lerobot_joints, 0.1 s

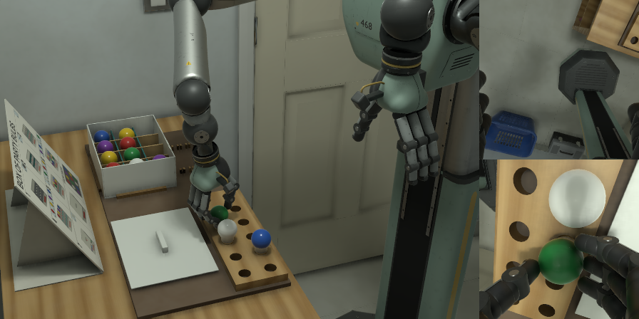R joints 81 29 -113 93 -68 0 150, 447 -163 83, -19 -1 -98, 98 6 -19, 39, tips 0 -27 145, 23 23 146, 0 30 147, -23 24 146. L joints 151 55 -129 130 -81 32 -115, 396 297 446, 0 0 -100, 0 -100 0, 126, tips 0 76 145, 23 -74 147, 0 -74 147, -23 -74 147. Torso joints 871. Base. Camera 1145 987 1014, -47 -72 -51, -84 55 0
{"right_j1.pos": 80.6, "right_j2.pos": 29.3, "right_j3.pos": -113.1, "right_j4.pos": 93.2, "right_j5.pos": -67.7, "right_j6.pos": -0.3, "right_j7.pos": 150.2, "right_grip.pos": 31, "right_thumb_x.pos": 0.0, "right_thumb_y.pos": -26.9, "right_thumb_z.pos": 144.5, "right_index_x.pos": 23.0, "right_index_y.pos": 22.9, "right_index_z.pos": 145.7, "right_middle_x.pos": 0.0, "right_middle_y.pos": 29.8, "right_middle_z.pos": 146.9, "right_ring_x.pos": -23.0, "right_ring_y.pos": 24.4, "right_ring_z.pos": 145.8, "left_j1.pos": 150.9, "left_j2.pos": 55.4, "left_j3.pos": -129.5, "left_j4.pos": 129.8, "left_j5.pos": -81.5, "left_j6.pos": 32.5, "left_j7.pos": -114.8, "left_grip.pos": 100, "left_thumb_x.pos": 0.0, "left_thumb_y.pos": 75.7, "left_thumb_z.pos": 144.9, "left_index_x.pos": 23.0, "left_index_y.pos": -74.0, "left_index_z.pos": 146.6, "left_middle_x.pos": 0.0, "left_middle_y.pos": -74.0, "left_middle_z.pos": 146.6, "left_ring_x.pos": -23.0, "left_ring_y.pos": -74.0, "left_ring_z.pos": 146.6, "t1.pos": 870.7, "forward.pos": 0.0, "left.pos": 0.0, "turn_left.pos": 0.0}

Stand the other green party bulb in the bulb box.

{"right_j1.pos": 82.0, "right_j2.pos": 29.9, "right_j3.pos": -112.3, "right_j4.pos": 95.0, "right_j5.pos": -69.3, "right_j6.pos": 0.3, "right_j7.pos": 150.8, "right_grip.pos": 19, "right_thumb_x.pos": 0.0, "right_thumb_y.pos": -22.7, "right_thumb_z.pos": 143.7, "right_index_x.pos": 23.0, "right_index_y.pos": 22.6, "right_index_z.pos": 145.4, "right_middle_x.pos": 0.0, "right_middle_y.pos": 22.7, "right_middle_z.pos": 145.9, "right_ring_x.pos": -23.0, "right_ring_y.pos": 24.2, "right_ring_z.pos": 145.6, "left_j1.pos": 150.9, "left_j2.pos": 55.5, "left_j3.pos": -129.5, "left_j4.pos": 129.9, "left_j5.pos": -81.5, "left_j6.pos": 32.5, "left_j7.pos": -114.8, "left_grip.pos": 100, "left_thumb_x.pos": 0.0, "left_thumb_y.pos": 75.7, "left_thumb_z.pos": 144.9, "left_index_x.pos": 23.0, "left_index_y.pos": -74.0, "left_index_z.pos": 146.6, "left_middle_x.pos": 0.0, "left_middle_y.pos": -74.0, "left_middle_z.pos": 146.6, "left_ring_x.pos": -23.0, "left_ring_y.pos": -74.0, "left_ring_z.pos": 146.6, "t1.pos": 870.8, "forward.pos": 0.0, "left.pos": 0.0, "turn_left.pos": 0.0}
